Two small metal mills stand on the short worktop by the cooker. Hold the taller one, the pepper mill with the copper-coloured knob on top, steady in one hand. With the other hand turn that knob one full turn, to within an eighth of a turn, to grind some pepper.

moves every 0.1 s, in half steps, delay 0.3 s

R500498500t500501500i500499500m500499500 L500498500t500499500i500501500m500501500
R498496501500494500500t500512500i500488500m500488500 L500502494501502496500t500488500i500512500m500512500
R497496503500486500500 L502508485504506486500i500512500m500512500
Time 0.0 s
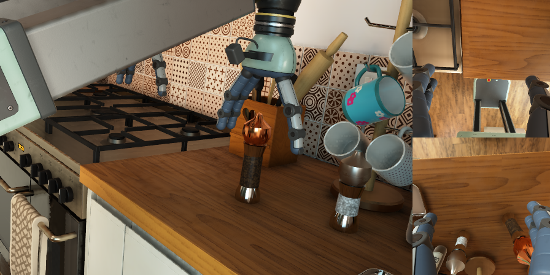C515 R525537411500600500434500575126t500425646i512574647m488574647e508485395 L469532475500600500566500425126t500575645i512426647m488426647e452481459

R495492504499474498500t500511499i500489499m500489499 L503516476507512475500t500489500i500511500m500511500
R492490507501464496500t500507499i500490499m500490499 L507522467509518466500t500493499i500511499m500511499
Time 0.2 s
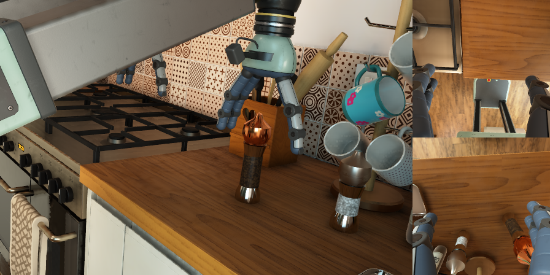C515 R525537411500600500434500575125t500428646i512570647m488570647e508485395 L469532474500600500566500425126t500572646i512429647m488429647e452481459

R491486511501456496500t500506500i500489500m500489500 L510526464511522459500t500494500i500511500m500511500
R489486514501452496500t500506500i500488500m500488500 L514528461512522457500t500494500i500511500m500511500
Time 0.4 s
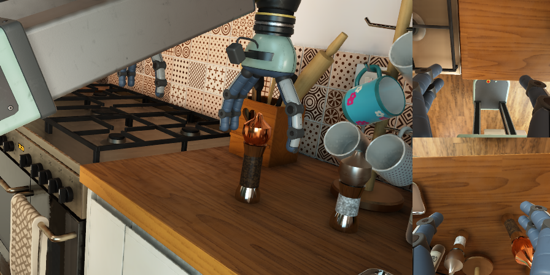C515 R525537411500600500429500571107t500437646i512561647m488561647e507485396 L470533473506600502564498423108t500563646i512438647m488438647e449482457

R487486514501452496500t500506500i500489500m500489500 L516530462512522457500t500494500i500512500m500512500
R488486516501452496500t500507500i500495500m500495500 L518530461512522455500t500493500i500511500m500511500
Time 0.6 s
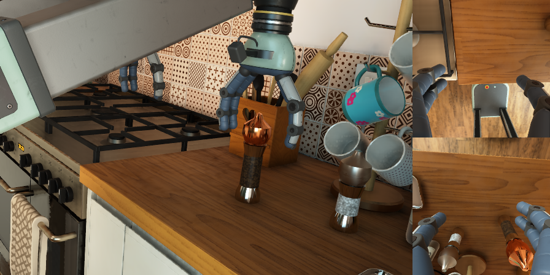C515 R525536411501600500424501565100t500440645i512557646m488557646e507485396 L470535471513599503560495420100t500560646i512443647m488443647e447484455

R486486517499452496500t500508500i500495500m500495500 L523532464512524455500t500492500i500505500m500505500
R485484519499450496500t500509500 L525532466514524454500t500491500i500504500m500504500
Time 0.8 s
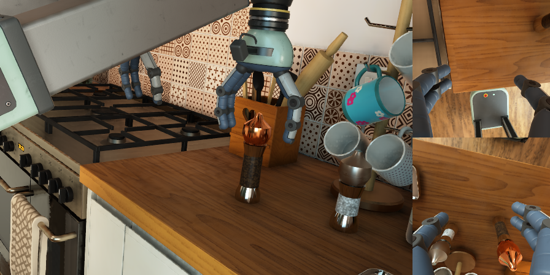C515 R524535413502600501416502554089t500444646i512550647m488550647e506484397 L472537468525597506554491417090t500557646i512449647m488449647e441487450

R483484522499450498500t500501500i500496500m500496500 L528532467514524454500t500491500
R483484522501450498500t500508500i500490499m500490499 L530532468514522454500t500501500i500504500m500504500
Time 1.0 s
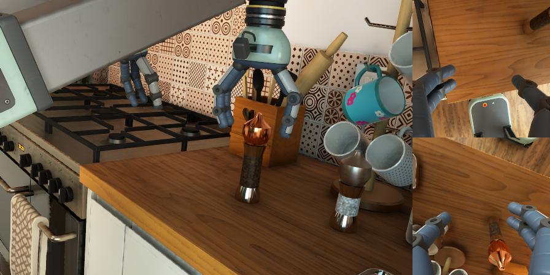C515 R523534414503600501410503543082t500448646i512546647m488546647e504483397 L474540465537593507548487413080t500553646i512456647m488456647e435492446

R483486522501452498500t500502500i500500501m500500501 L535532471512522455500t500493499i500510499m500510499
R483486522501452496500t500508500i500496500m500496500 L538532472512522455500t500497500i500501500m500501500
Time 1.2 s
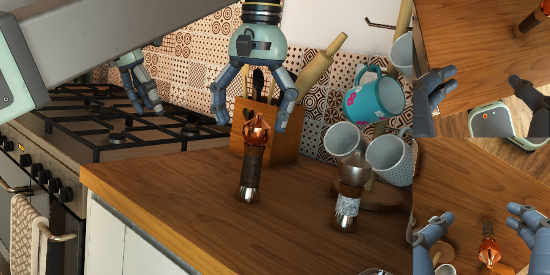C515 R522533415504600501405504530074t500453646i512544647m488544647e503482399 L476542462549587507540485409073t500547646i512457647m488457647e431497443

R483488522501452496500t500499500i500505500m500505500 L540532474512524455500i500498500m500498500
R483488522501450496500t500499500 L543532475512524455500
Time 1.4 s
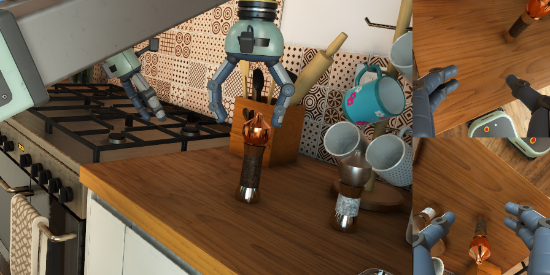C515 R520532417504600502401504516068t500455646i512539646m488539646e502481400 L479545460559580507532484407070t500546646i512459647m488459647e426503440

R483488522501450496500 L548532478512522455500
R483488522501452496500 L552532479512522455500
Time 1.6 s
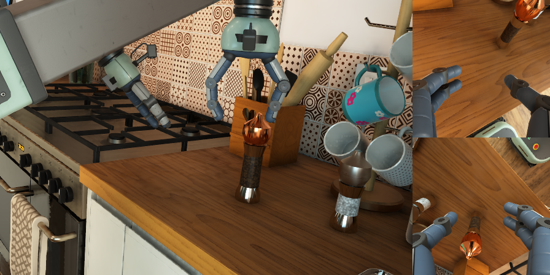C515 R519531419505600503400506500065t500458646i512540647m488540647e499480401 L484548457571570505522484404064t500542646i512462646m488462646e422513438

R483490522501452496500 L555534480514522454500
R483490522499452498500 L557534481514524454500
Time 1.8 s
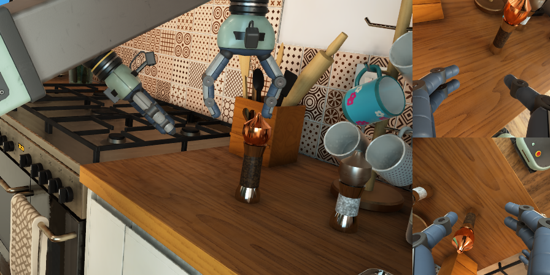C515 R518530421506600504401506489070t500456646i512543646m488543646e499480402 L486550456578563503516485402065t500542646i512460646m488460646e422516437

R485492519499450498500 L560534483512524455500
R487492518501452496500 L563532486512522455500
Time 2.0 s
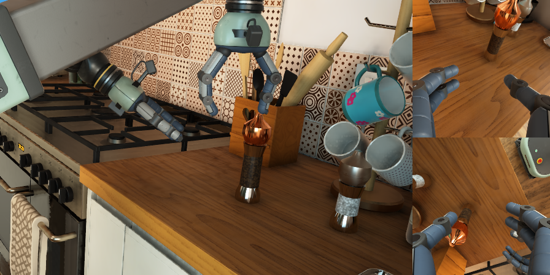C515 R516529422507600505403508476071t500456646i512543646m488543646e497479403 L491552454585553500508487401066t500542646i512459646m488459646e421523437

R488494516501454496500 L559530489511520459500
R489496514501462498500 L554526491510516464500
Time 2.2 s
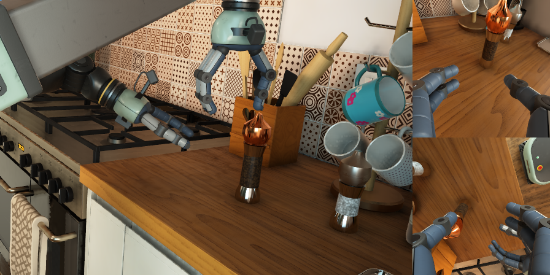C515 R515529424507600506407508463071t500456646i512544646m488544646e496479404 L496555452591542496500490400066t500542646i512459646m488459646e422530438

R492498509499472498500 L540518495509512472500
R495498506
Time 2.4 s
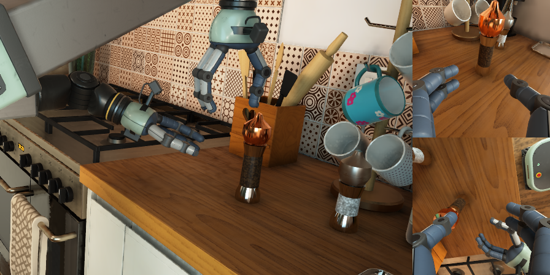C515 R514528426507600507413509451071t500456646i512544646m488544646e495478405 L501557451595531491492494400066t500542646i512459646m488459646e424537439

hold
hold
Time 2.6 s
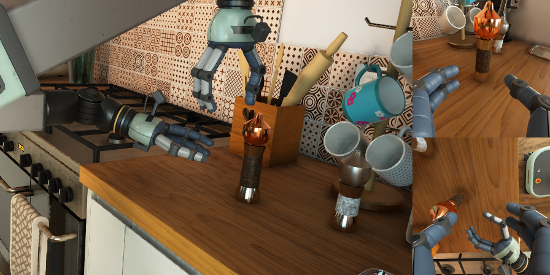C515 R513528427507599507419510442071t500456646i512544646m488544646e494478405 L505559450597522487487498401066t500542646i512459646m488459646e427544441

hold
hold
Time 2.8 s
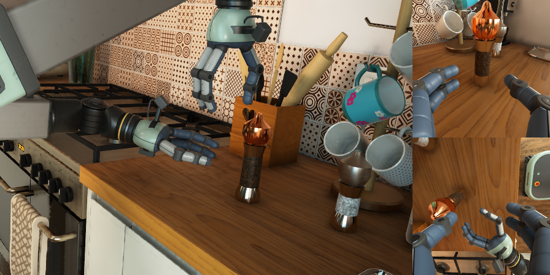C515 R513528427507599507422510439071t500456646i512544646m488544646e494478406 L507560450597518486486500401066t500542646i512459646m488459646e429548442

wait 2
R499496498 L499498498
hold
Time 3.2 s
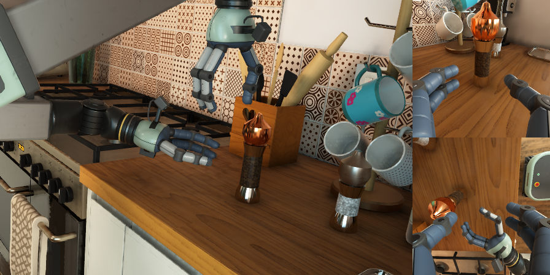C515 R513528427507599507422510438071t500456646i512544646m488544646e494478406 L507560450597517486485500401066t500542646i512459646m488459646e429548442

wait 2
L521502494
L545506489t500495500i500505500m500505500
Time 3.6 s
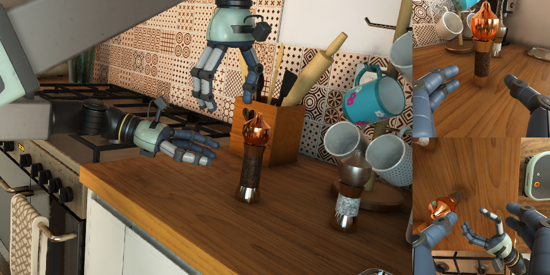C515 R513528427507599507422510438071t500456646i512544646m488544646e494478406 L507560450597517486485500401066t500542646i512459646m488459646e429548442

L568512484
L580514483t500495500i500505500m500505500
L579514485i500502500m500502500
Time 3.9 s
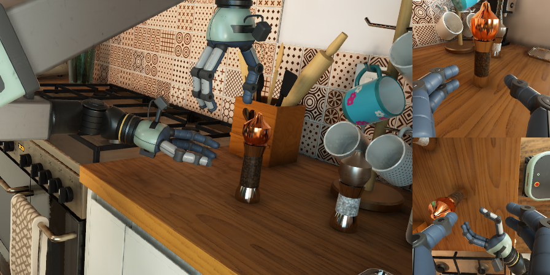C515 R513528427507599507422510438071t500456646i512544646m488544646e494478406 L508560450597517486485500401066t500542646i512459646m488459646e430548442

L571512486t500491498i500507499m500507499
L554508491t500495500i500505500m500505500
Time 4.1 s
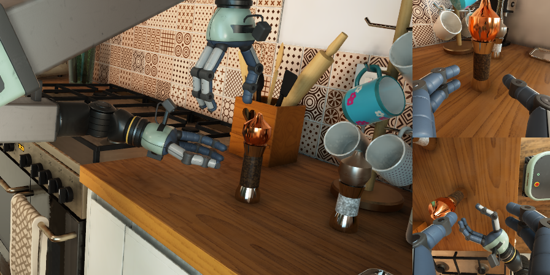C515 R513528427507599507422510438071t500456646i512544646m488544646e494478406 L514561449597517485485500401058t500538646i512463647m488463647e437550441

L537504491t500495500i500505500m500505500
L522502496t500496501i500504501m500504501
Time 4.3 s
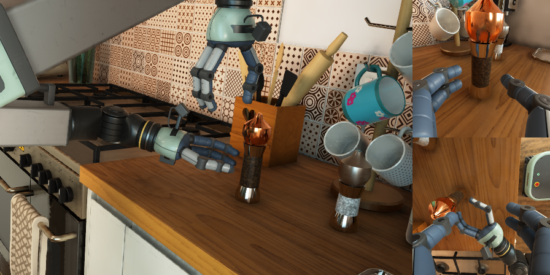C515 R513528427507599507422510438071t500456646i512544646m488544646e494478406 L521563447597517485485500401056t500537646i512464647m488464647e443551441

Lt500495500i500504500m500504500
Lt500495500i500505500m500505500
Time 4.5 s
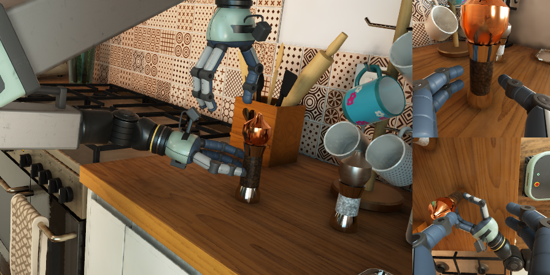C515 R513528427507599507422510438071t500456646i512544646m488544646e494478406 L524563447597517485485500401047t500532645i512468646m488468646e445551441

Lt500495500i500505500m500505500
Lt500495500i500505500m500505500
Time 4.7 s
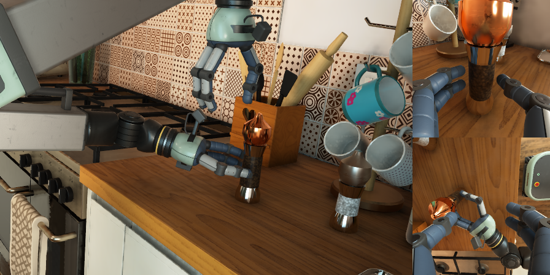C515 R513528427507599507422510438071t500456646i512544646m488544646e494478406 L527564446597517486485500401044t500531645i512470646m488470646e447551441

Lt500498500i500505500m500505500
Lt500494498i500504499m500504499
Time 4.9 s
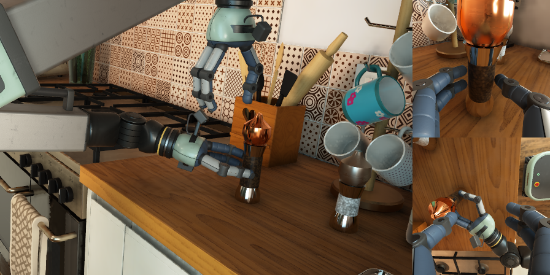C515 R513528427507599507422510438071t500456646i512544646m488544646e494478406 L527564446597517486485500401038t500527646i512472647m488472647e448551440

Lt500485495i500510497m500511497
Lt500476490i500516494m500517494
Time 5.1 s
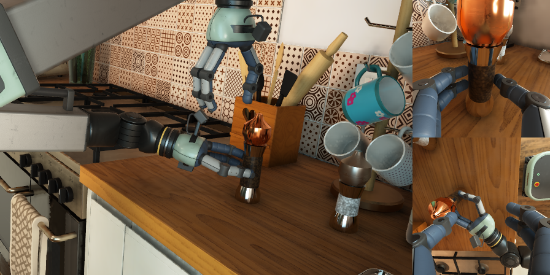C515 R513528427507599507422510438071t500456646i512544646m488544646e494478406 L527564446597517486485500401034t500526646i512475647m488475647e448551440

Lt500476490i500517494m500517494
Lt500476490i500518494m500519494
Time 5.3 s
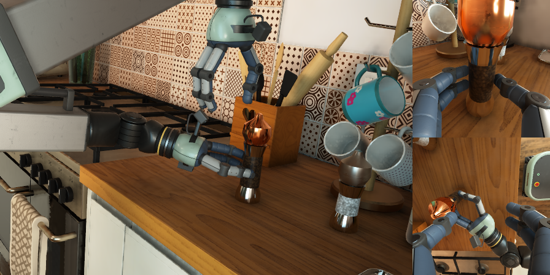C515 R513528427507599507422510438071t500456646i512544646m488544646e494478406 L527564446597517486485500401033t500525646i512475647m488475647e448551440

hold
Lt500477491
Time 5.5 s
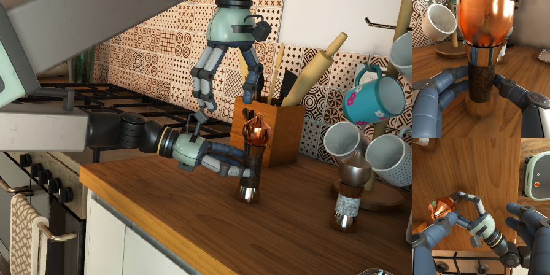C515 R513528427507599507422510438071t500456646i512544646m488544646e494478406 L527564446597517486485500401031t500524645i512476646m488476646e448551440

L498496501
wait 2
L498494499
L494490493
L482486480
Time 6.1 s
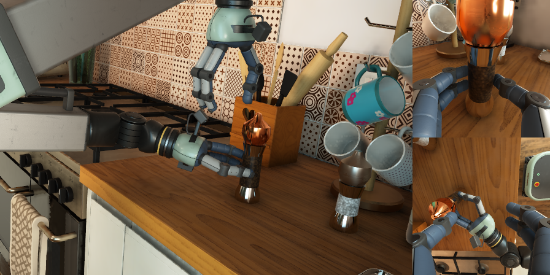C515 R513528427507599507422510438071t500456646i512544646m488544646e494478406 L527564446597517486485500401030t500524645i512476646m488476646e447551440

L468486463
L453490445
L441492434
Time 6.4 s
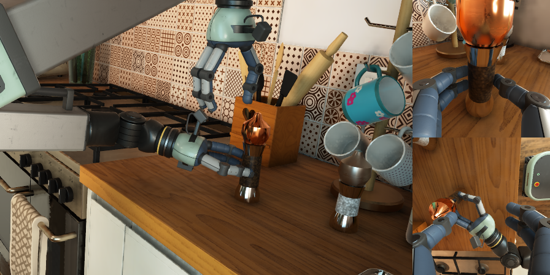C515 R513528427507599507422510438071t500456646i512544646m488544646e494478406 L527564446597517486485500401030t500524645i512476646m488476646e447551440

L438496429
L438498431
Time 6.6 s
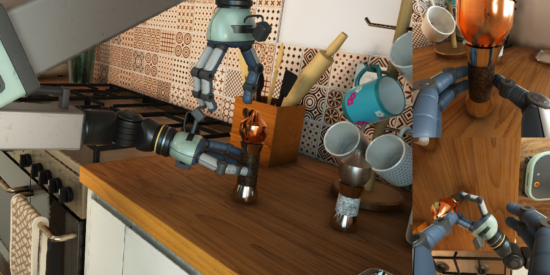C515 R513528427507599507422510438071t500456646i512544646m488544646e494478406 L524562443597517486485500401030t500523645i512476646m488476646e443550436

L450502442
L462504457
